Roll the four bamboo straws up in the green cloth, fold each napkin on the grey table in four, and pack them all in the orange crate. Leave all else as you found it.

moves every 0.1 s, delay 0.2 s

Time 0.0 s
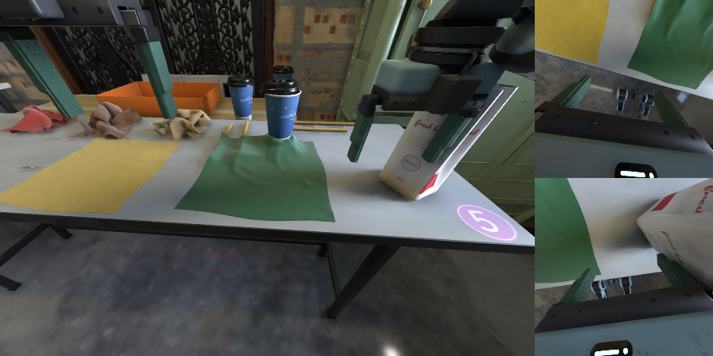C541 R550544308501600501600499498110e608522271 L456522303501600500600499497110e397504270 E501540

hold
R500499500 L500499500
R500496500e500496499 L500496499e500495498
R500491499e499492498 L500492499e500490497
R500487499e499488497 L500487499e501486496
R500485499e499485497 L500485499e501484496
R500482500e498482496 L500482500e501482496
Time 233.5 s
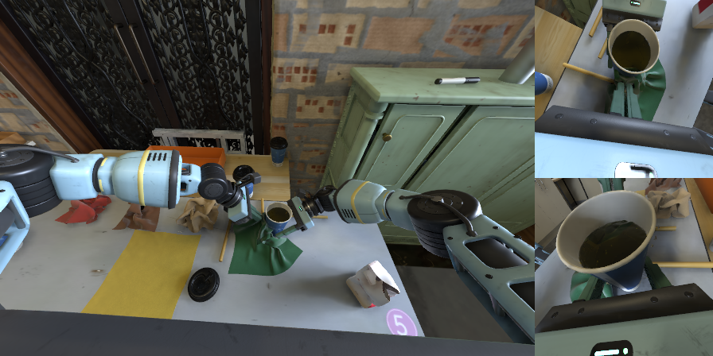C546 R506648328413542473470500595064e583576291 L494629330549587508516500401002e401553298 E503545

hold
hold
hold
hold
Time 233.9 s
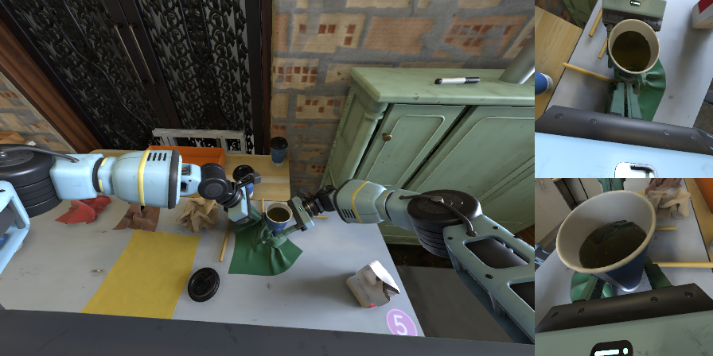C546 R506648328413542473470500595064e583576291 L494629330549587508516500401002e401553298 E503545

hold
hold
hold
hold
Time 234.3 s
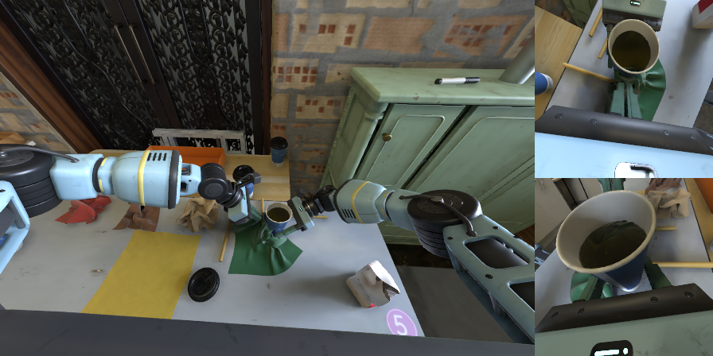C546 R506648328413542473470500595064e583576291 L494629330549587508516500401002e401553298 E503545

hold
hold
hold
hold
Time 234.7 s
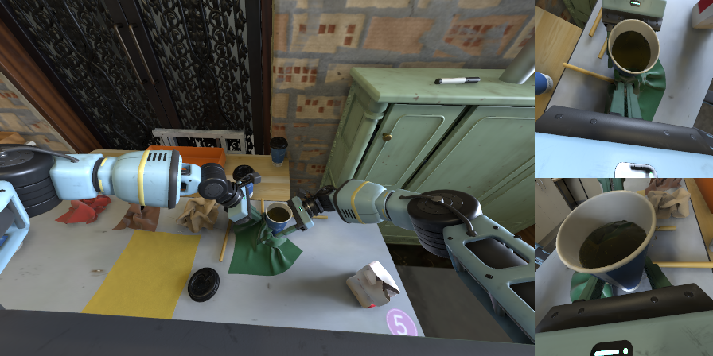C546 R506648328413542473470500595064e583576291 L494629330549587508516500401002e401553298 E503545

hold
hold
hold
hold
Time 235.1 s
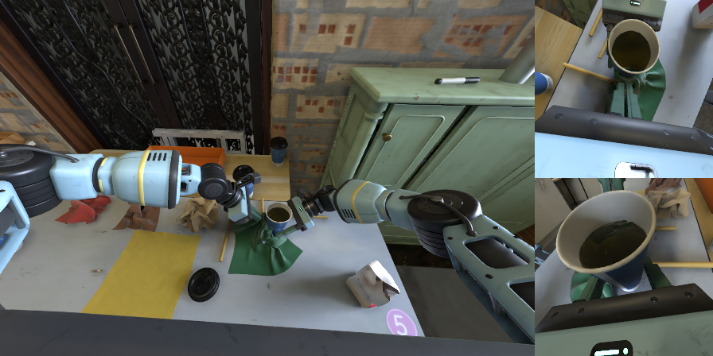C546 R506648328413542473470500595064e583576291 L494629330549587508516500401002e401553298 E503545

hold
hold
hold
R502501500501500498500
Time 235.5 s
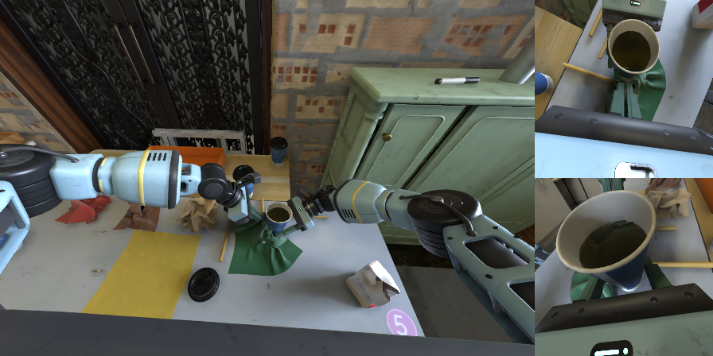C546 R506648328413542473470500595064e583576291 L494628330549587508516500401002e401553298 E503545

R502501500502500495500
R502501500502500494500 L499499499
R501502500501500495500
R501502500501500495500 L499499500
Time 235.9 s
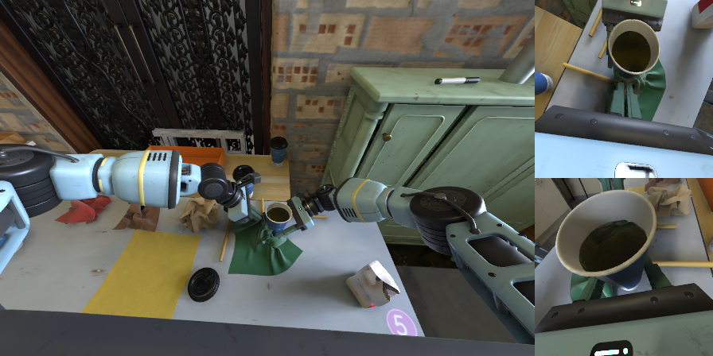C546 R506648328415546474470500595064e584574292 L494628330549587508516500401002e401553298 E503545

R501501499501500495500 L500499500
R502501500501500496500
hold
hold
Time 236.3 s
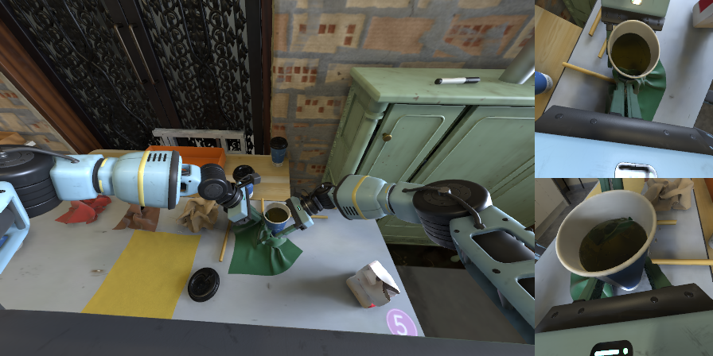C546 R506648328419552474470500595064e584570293 L494629330549587508516500401002e400554298 E503545

hold
L499498500
L499498501
L499500503
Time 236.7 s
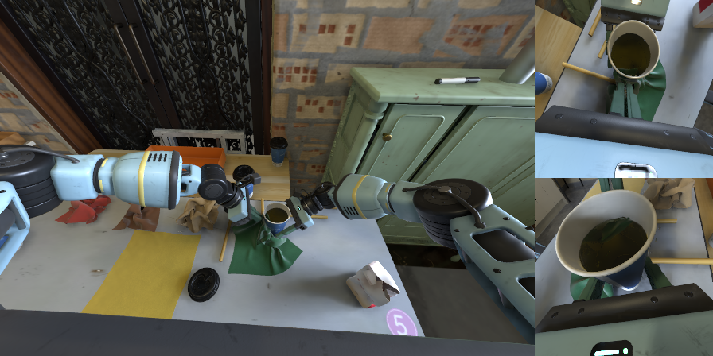C546 R506648328419553474470500595064e584570293 L494629330549587508516500401002e401554298 E503545

L500500505
L500500506
L500500504
L500500502
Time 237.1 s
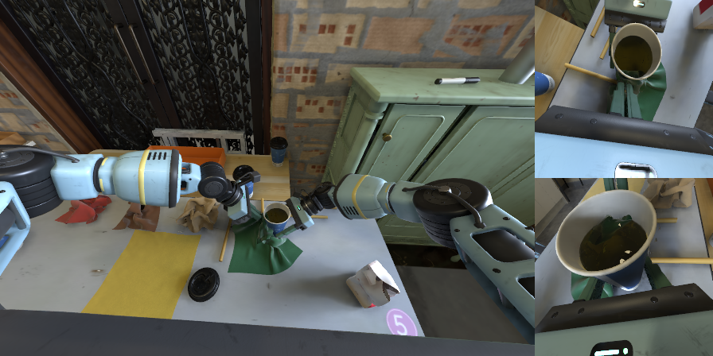C546 R506649328419553474470500595064e584570293 L494628332549587508516500401002e401554298 E503545

hold
hold
L500500500
hold
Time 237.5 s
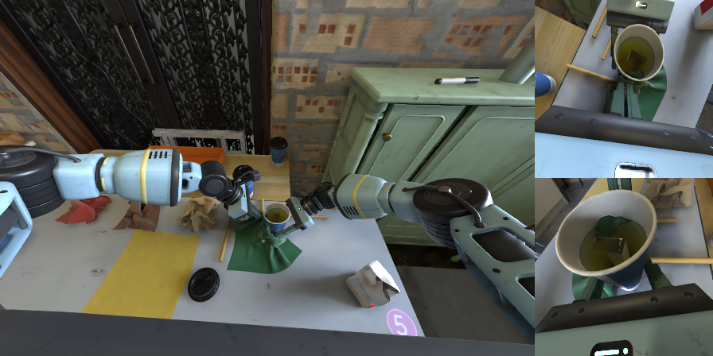C546 R506648328419553474470501595064e584570293 L494629332549587508516500401002e401554298 E503545

L500499497e500495500
L500499492
L500498489
L499498488
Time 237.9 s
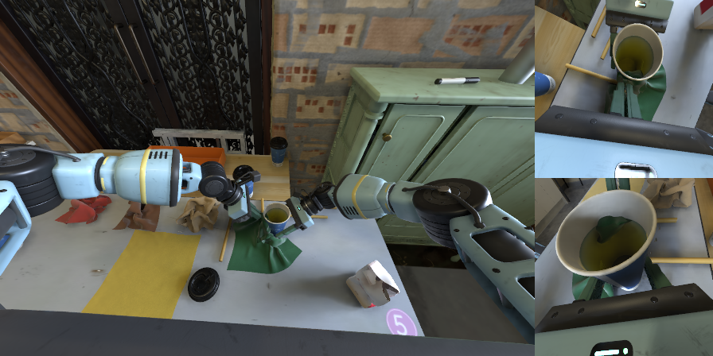C546 R506649328419553474470500595064e584570293 L494629332549587508516500401002e401554298 E503545

R500499500 L500498491
hold
R501499501500501500500
hold
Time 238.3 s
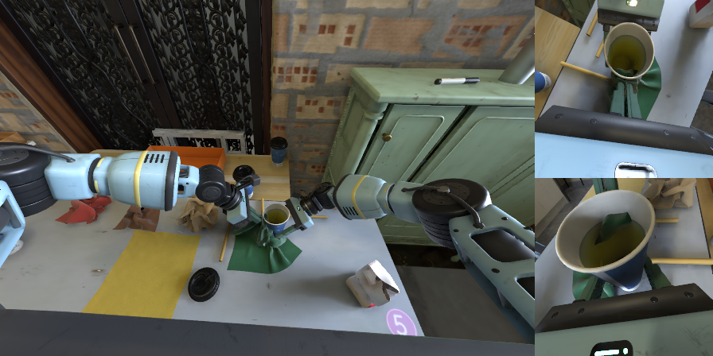C546 R506649328419553474469500595064e584570293 L494628328549587508516500401002e400552298 E503545

hold
L500499504
L500498509
L500498511
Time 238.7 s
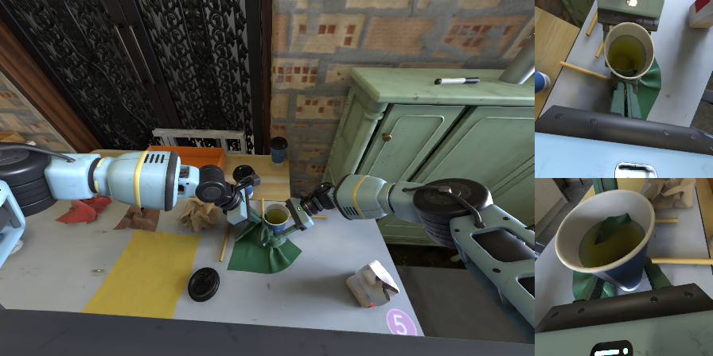C546 R506649328419553474470500595064e584570293 L494628328549587508516500401002e400552298 E503545

L500498511
L500498507
hold
hold
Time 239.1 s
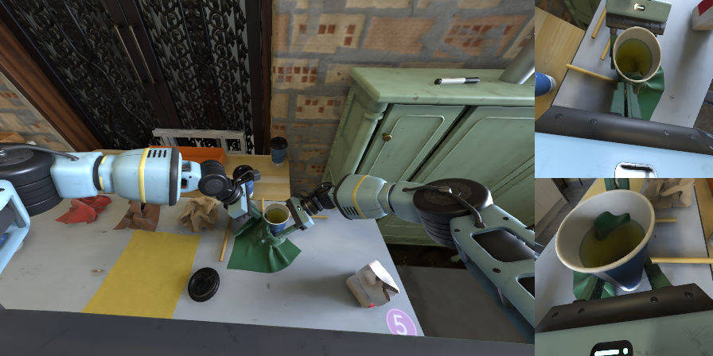C546 R506649328419553475470500596064e584570293 L494627332549587508516500401002e401553298 E503545

hold
hold
L499499496
L499498491
